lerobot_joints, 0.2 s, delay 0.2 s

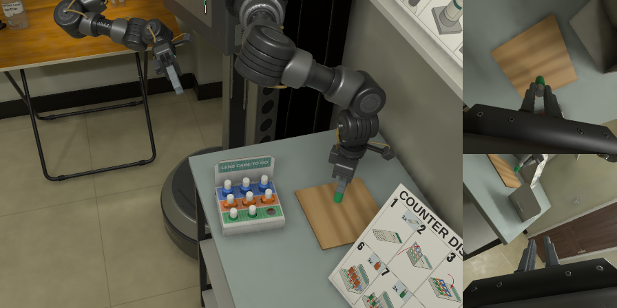R joints 62 7 -105 132 16 -54 -19, 306 182 1042, 27 93 -26, 35 16 92, 17. L joints 113 43 94 110 65 9 54, 142 685 978, 0 0 -100, 88 48 0, 17. Torso joints 769. Base. Camera 897 1197 1964, -43 -55 -71, -80 60 2
{"right_j1.pos": 62.1, "right_j2.pos": 7.5, "right_j3.pos": -105.5, "right_j4.pos": 131.6, "right_j5.pos": 15.6, "right_j6.pos": -54.3, "right_j7.pos": -18.8, "right_grip.pos": 15, "left_j1.pos": 113.3, "left_j2.pos": 42.7, "left_j3.pos": 94.0, "left_j4.pos": 110.2, "left_j5.pos": 65.4, "left_j6.pos": 8.8, "left_j7.pos": 54.4, "left_grip.pos": 15, "t1.pos": 768.6, "forward.pos": 0.0, "left.pos": 0.0, "turn_left.pos": 0.0}

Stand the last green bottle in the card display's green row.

{"right_j1.pos": 62.2, "right_j2.pos": 7.5, "right_j3.pos": -105.5, "right_j4.pos": 131.6, "right_j5.pos": 15.6, "right_j6.pos": -54.3, "right_j7.pos": -18.7, "right_grip.pos": 15, "left_j1.pos": 111.5, "left_j2.pos": 27.8, "left_j3.pos": 100.1, "left_j4.pos": 115.8, "left_j5.pos": 63.7, "left_j6.pos": 8.4, "left_j7.pos": 64.8, "left_grip.pos": 11, "t1.pos": 768.6, "forward.pos": -0.1, "left.pos": 0.0, "turn_left.pos": 0.0}
